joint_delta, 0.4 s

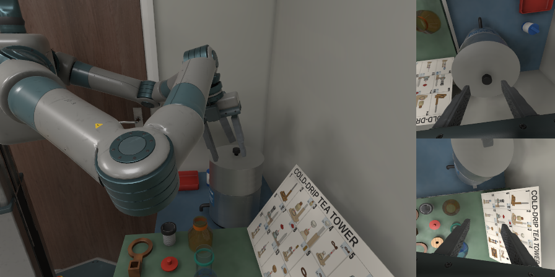R joints 57 66 -44 126 -109 105 -3, 534 -414 350, 28 -10 -95, 75 -60 28, 70. L joints 67 -13 -60 77 37 -101 49, 659 -218 314, 37 -14 -92, 35 94 0, 70. Torso joints 813. Base. Camera 196 -942 659, 42 82 -39, 89 -46 0

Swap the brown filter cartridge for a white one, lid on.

L500499499499500501500492 B500500500
